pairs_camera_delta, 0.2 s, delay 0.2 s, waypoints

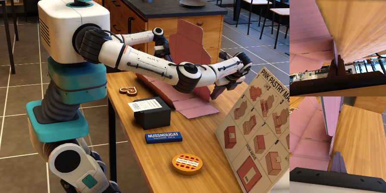R 301 -2 1617, -26 50 83, 91 -17 39, 0. L 155 -118 1840, 34 81 -48, 91 -16 38, 3. Base. Camera 1511, 1 -90 -43

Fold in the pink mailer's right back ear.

R: position x=-1 y=+0 z=+2 rotation rx=+0.0 ry=+0.1 rz=+0.0 grip=+1 | L: position x=+0 y=+2 z=+1 rotation rx=+0.2 ry=-0.3 rz=-0.2 grip=-3 | base forward=+0 left=+0 turn_left=+0.0
